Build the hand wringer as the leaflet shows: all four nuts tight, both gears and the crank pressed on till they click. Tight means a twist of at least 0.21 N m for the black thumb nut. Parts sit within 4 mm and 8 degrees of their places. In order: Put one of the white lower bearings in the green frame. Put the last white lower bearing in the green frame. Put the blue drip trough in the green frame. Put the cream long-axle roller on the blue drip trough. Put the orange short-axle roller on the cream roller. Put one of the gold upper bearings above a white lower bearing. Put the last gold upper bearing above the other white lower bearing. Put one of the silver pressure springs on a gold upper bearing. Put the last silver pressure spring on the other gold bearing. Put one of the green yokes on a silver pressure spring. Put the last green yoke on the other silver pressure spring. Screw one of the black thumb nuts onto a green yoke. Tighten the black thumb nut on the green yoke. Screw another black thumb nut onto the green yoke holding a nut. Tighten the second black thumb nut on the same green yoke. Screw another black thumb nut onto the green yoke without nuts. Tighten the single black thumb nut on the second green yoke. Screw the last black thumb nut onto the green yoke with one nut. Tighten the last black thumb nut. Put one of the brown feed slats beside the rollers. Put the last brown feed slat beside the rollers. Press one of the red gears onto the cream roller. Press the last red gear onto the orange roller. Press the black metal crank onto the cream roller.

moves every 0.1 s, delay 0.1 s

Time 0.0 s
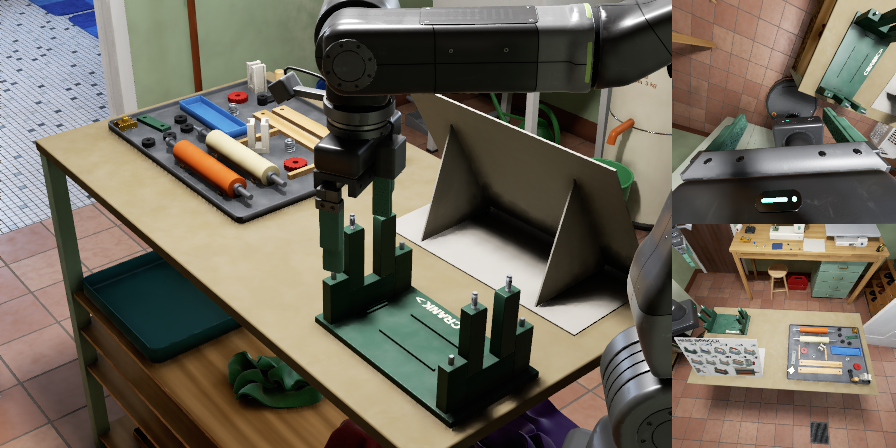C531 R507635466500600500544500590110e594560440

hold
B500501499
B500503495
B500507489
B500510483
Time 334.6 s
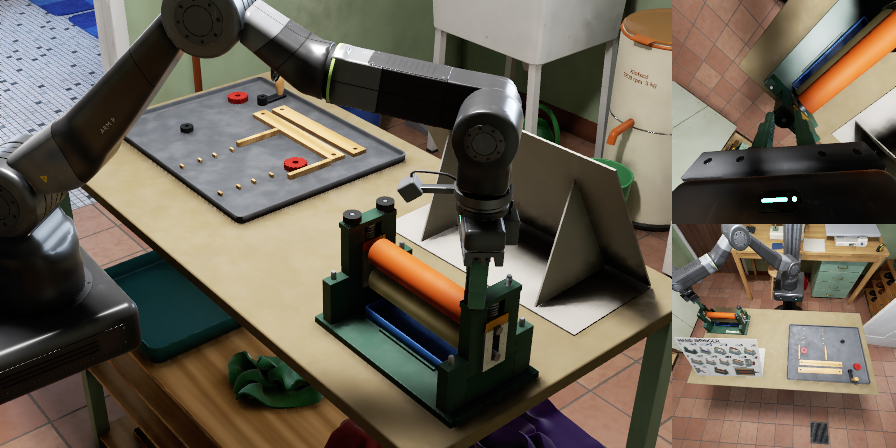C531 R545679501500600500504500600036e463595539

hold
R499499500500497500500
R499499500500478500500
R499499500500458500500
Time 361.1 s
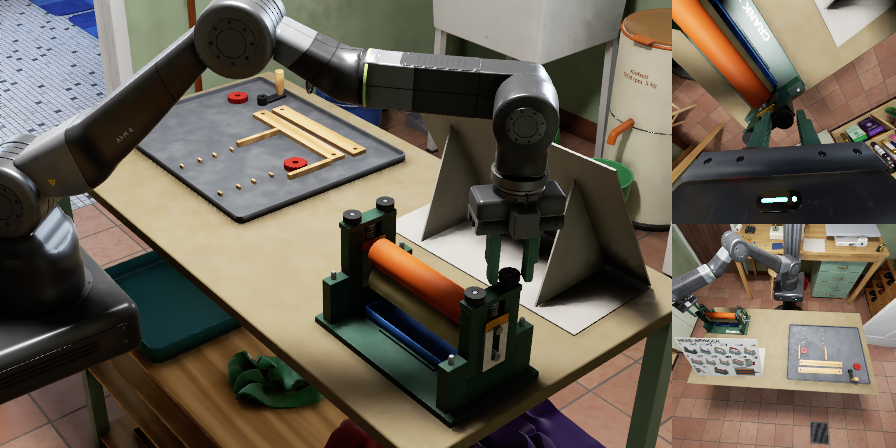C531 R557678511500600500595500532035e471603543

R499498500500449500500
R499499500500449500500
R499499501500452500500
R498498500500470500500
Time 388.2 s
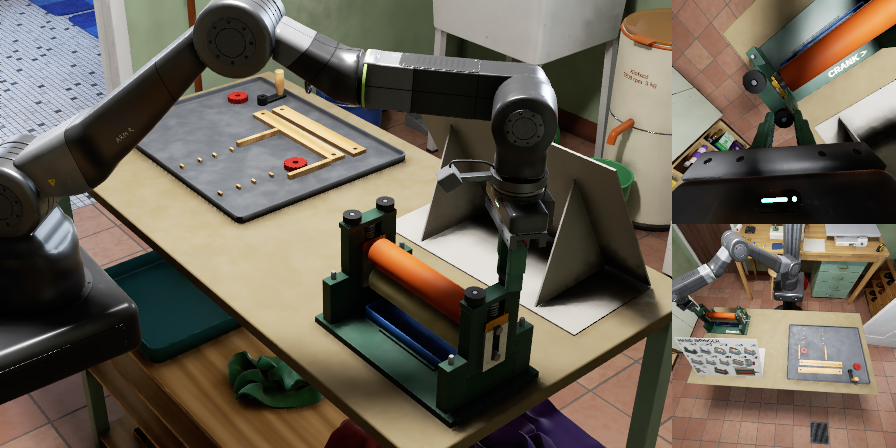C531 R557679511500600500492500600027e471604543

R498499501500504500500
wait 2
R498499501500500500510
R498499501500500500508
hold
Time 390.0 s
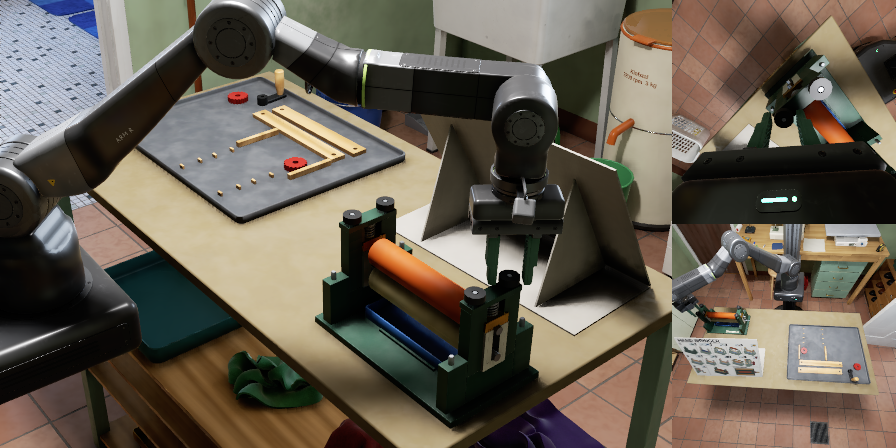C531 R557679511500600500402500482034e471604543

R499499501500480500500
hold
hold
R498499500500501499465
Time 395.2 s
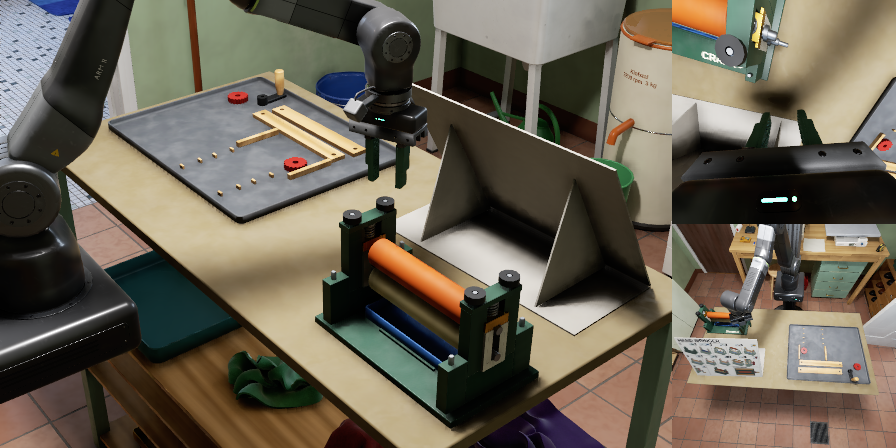C531 R519683590500600500412500547037e439576580

R480508552501486500500
R481508552500486501500
R483508552500486501500
R484508553501485500500
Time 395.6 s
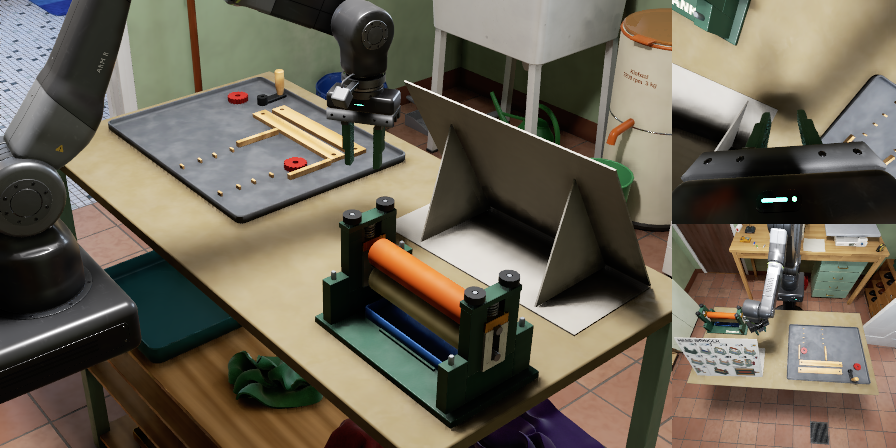C531 R511687613500600499404500527037e437578591

R485508553501486500500
R486508553500486500503
R487509553500486500500
R488509553501486500500
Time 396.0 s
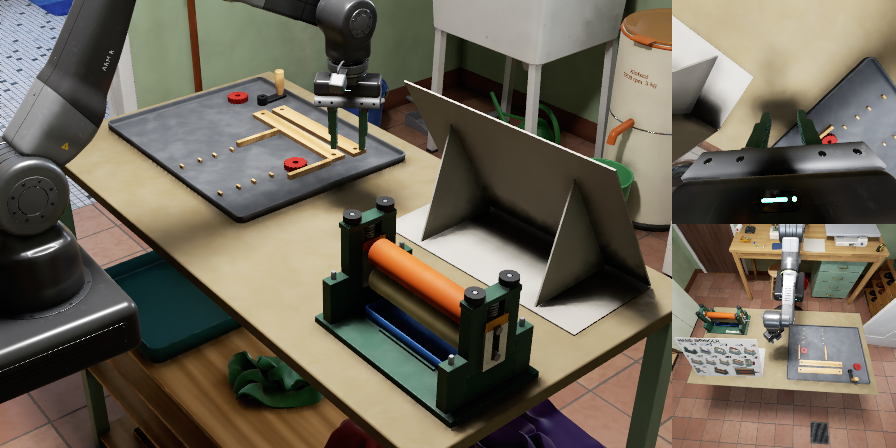C531 R505691637500600499400500506038e436583603

R488508553501486500500
R488508553501486500500
R488508553501486500500
R489508553500485500500
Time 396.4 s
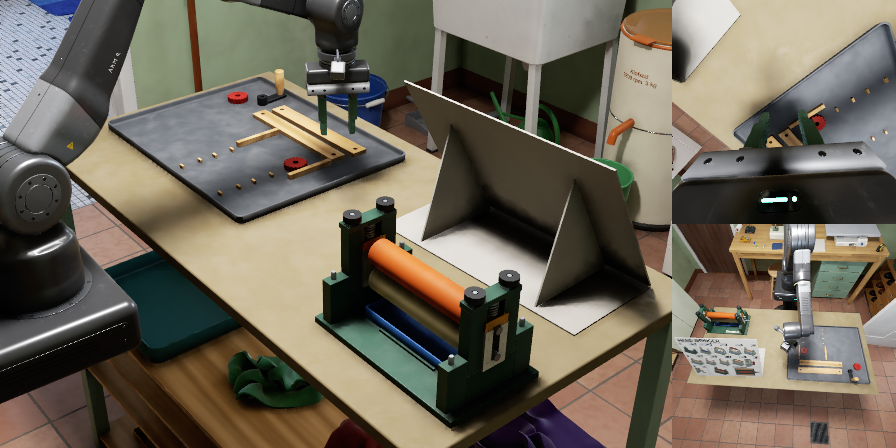C531 R501695661500600500401500485040e436591616

R489509553500485500500
R489510553501486500500
R489511553501486500500
R489512552501486500500
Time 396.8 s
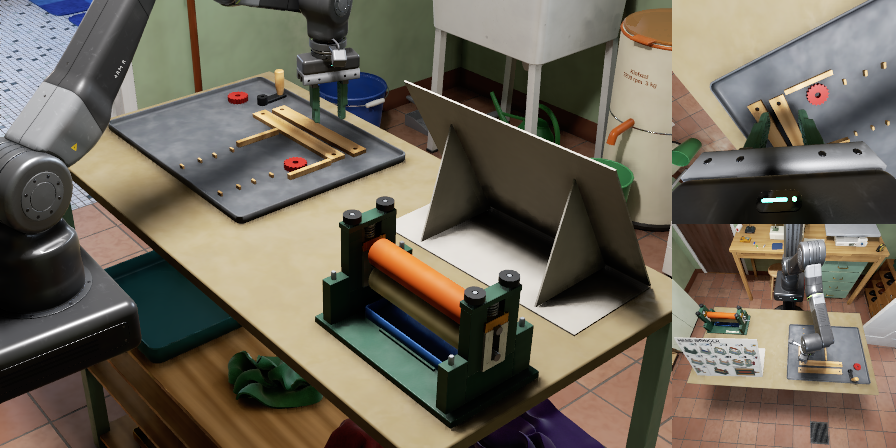C531 R497699684500600499407500463040e435603630

R489514551501486500500
R490517549501486500500
R491521541500488500500
R493523530500490500500
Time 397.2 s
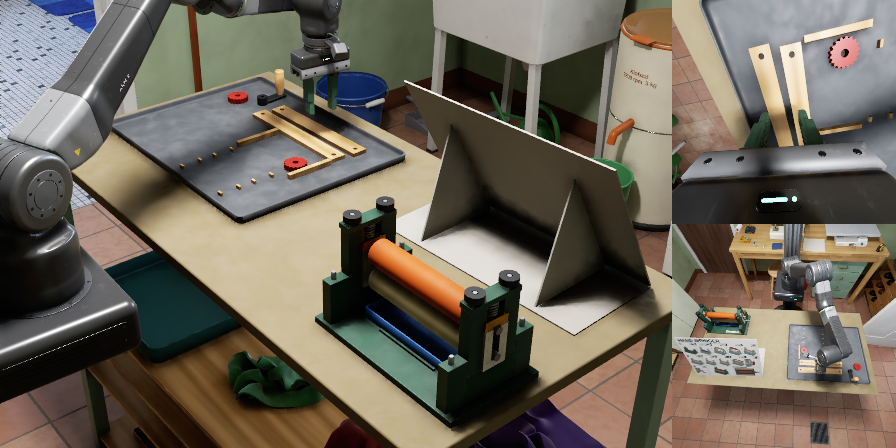C531 R493706707500600499417499444040e435620643

R496519515501494499500
R500513504501497499500
R500505499501499500500
hold
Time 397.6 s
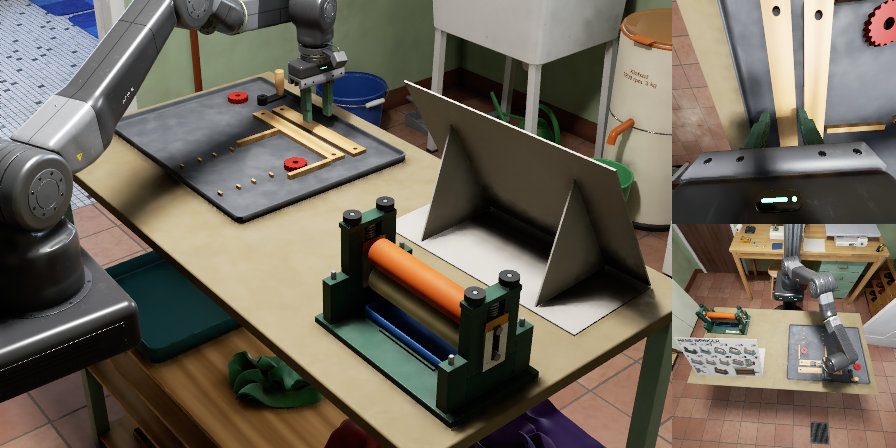C531 R492714713501600499422500438040e434627646

hold
hold
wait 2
R501499497
hold
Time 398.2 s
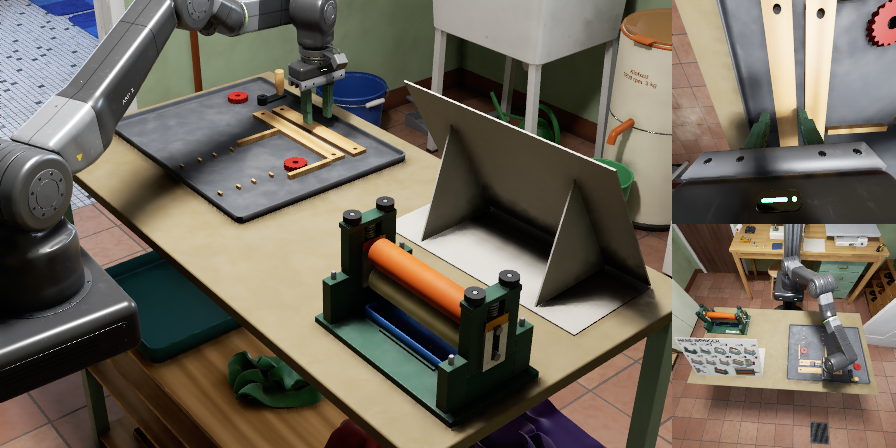C531 R492714713500600500422500438040e435626646

R501499498
hold
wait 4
R500508498
R499517498
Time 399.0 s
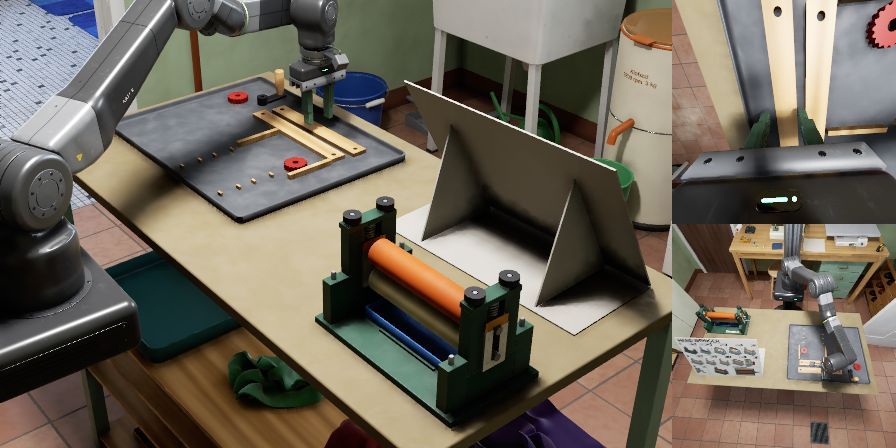C531 R492714713500600500422500438040e435627646

R499516498
R500508498
R500502498
hold
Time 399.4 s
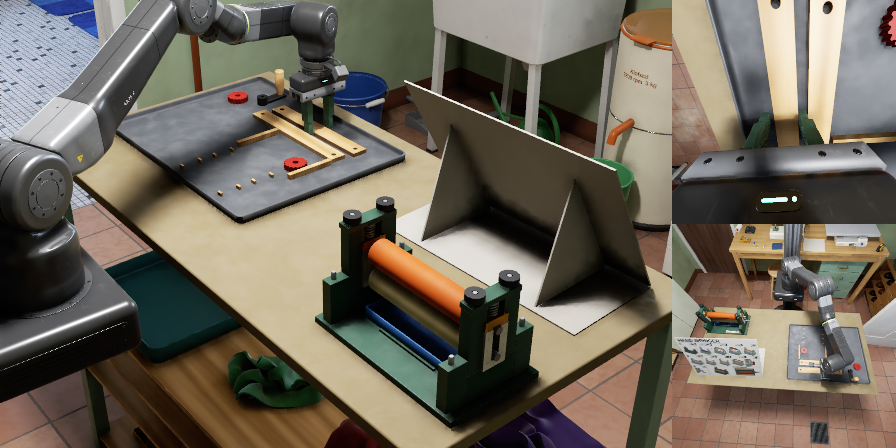C531 R492720712500600500422500438040e435629646

R500499499500500500460
hold
hold
hold
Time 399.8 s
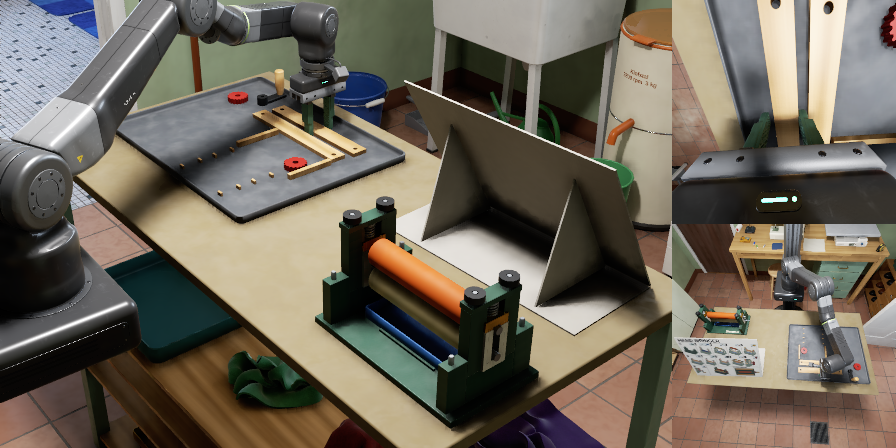C531 R492721712500600500422500438040e435629647

hold
hold
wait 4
R500485494
R501472486
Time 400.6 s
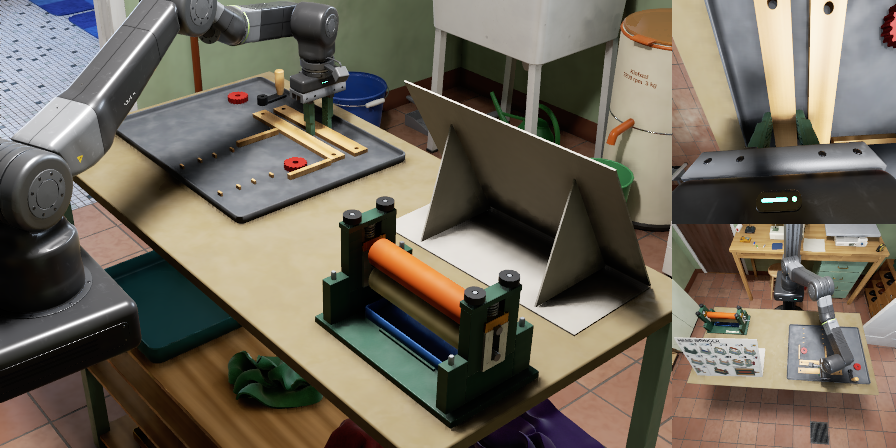C531 R492720712500600499422500438033e435627646

R505469470
R507476455
R508480448
R509483446
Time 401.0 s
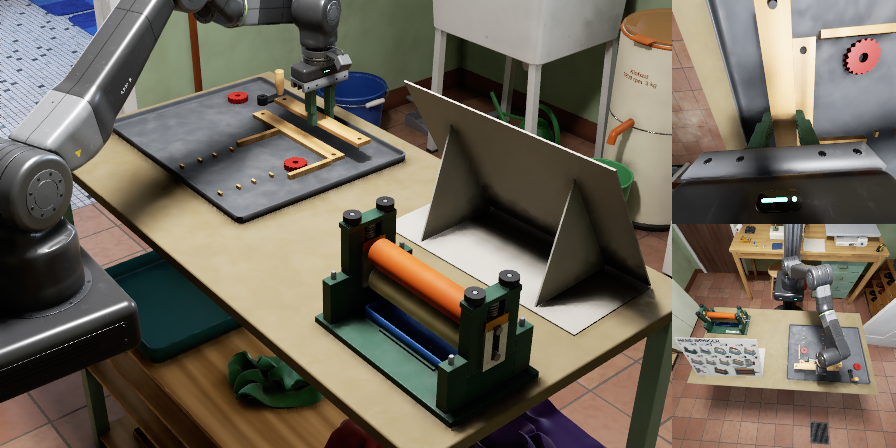C531 R494709698500600500422500438033e435609635

R509485446
R508485446
R508486446500501500500
R509487445
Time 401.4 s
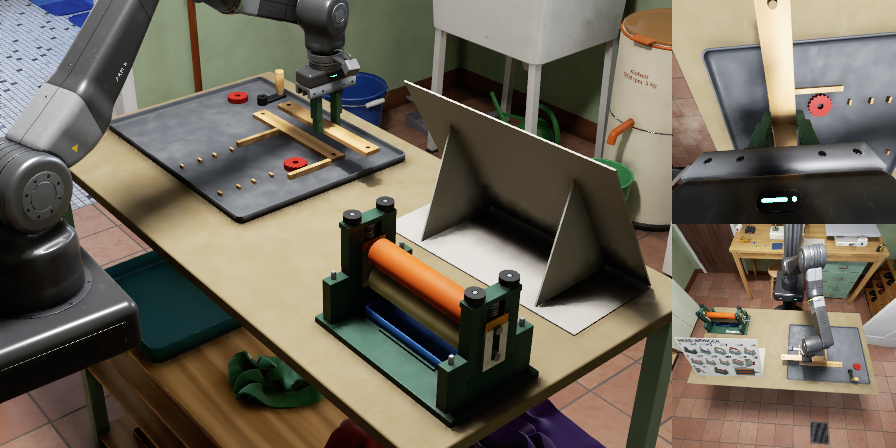C531 R497702675500600500422500438033e436595621

R509487445
R508487446
R508487446
R509487446
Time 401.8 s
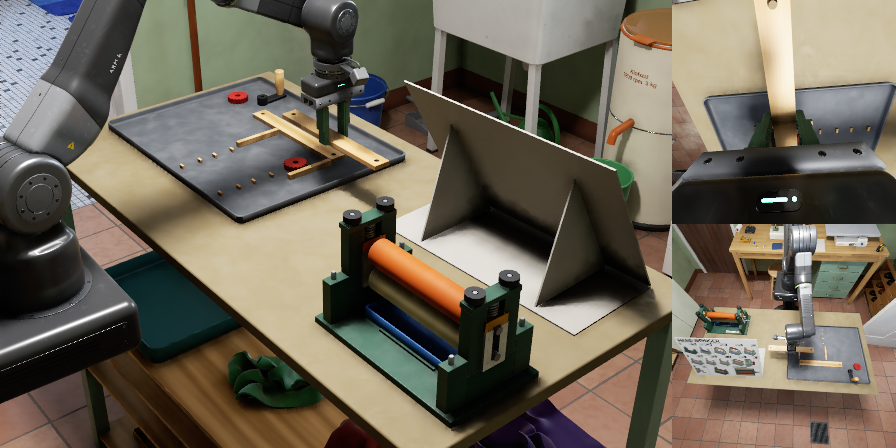C531 R501697651500600500421501438033e436585608

R510487447
R512487447
R515486448
R517486448
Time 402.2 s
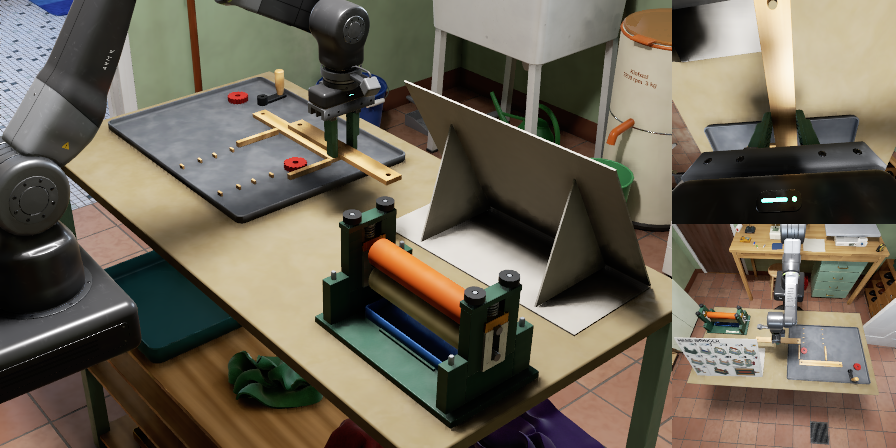C531 R505692628500600500421500438033e436579595

R518487449
R520487450
R521487450
R522487451499501500500
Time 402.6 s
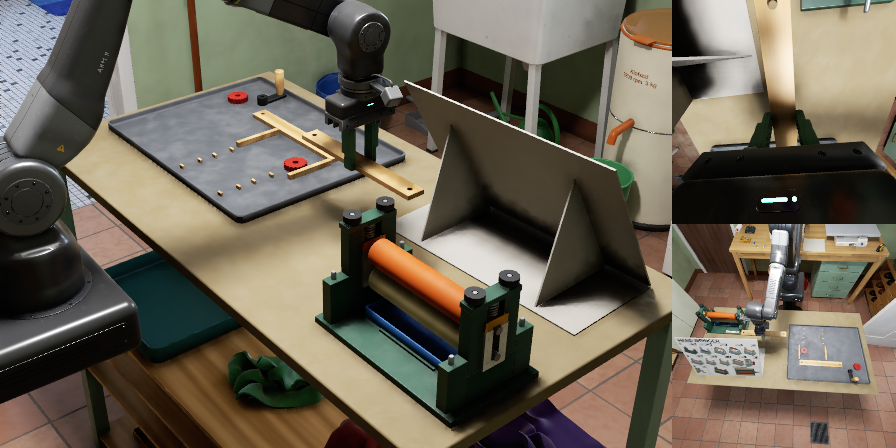C531 R514686605500600500421500438033e439577584

R522486451
R523486452
R524487452
R524487452
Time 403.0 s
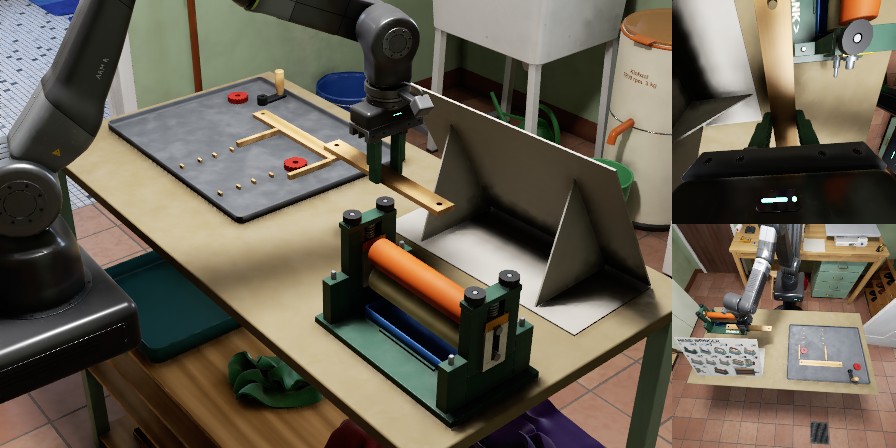C531 R523681584500600500421500439033e443578575

R524487452
R524487452
R525488452
R525489452
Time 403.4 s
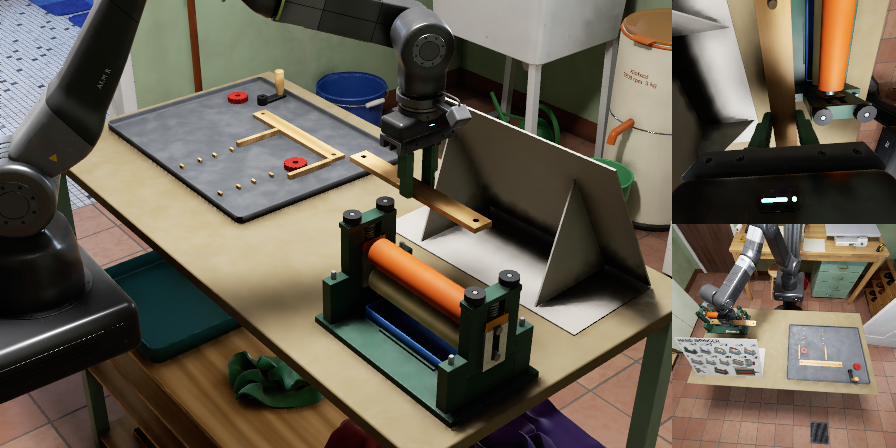C531 R534676562500600500421500439033e450581566

R524491453
R522497455
R515517469
R507537486
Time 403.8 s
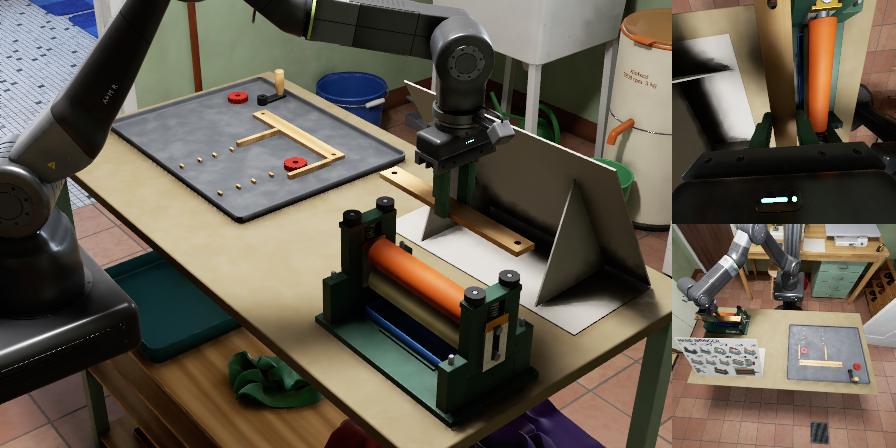C531 R544674542500600500421500439033e458588558

R501544497
R499539500
R498527500
R498515500
